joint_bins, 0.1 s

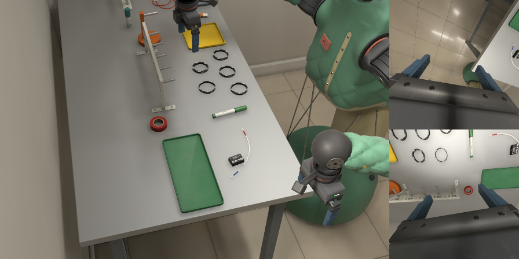R joints 119 36 -94 102 115 -97 67, 708 -85 1098, 0 0 -100, 0 100 0, 110. L joints 144 76 -126 101 104 -103 23, 650 610 1034, 0 0 -100, 0 -100 0, 110. Torso joints 462. Camera 1184 1106 2021, -26 -63 -73, -92 39 -1

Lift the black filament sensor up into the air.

128 128 128 128 128 128 128 162 128 128 128 128 128 128 128 255 128
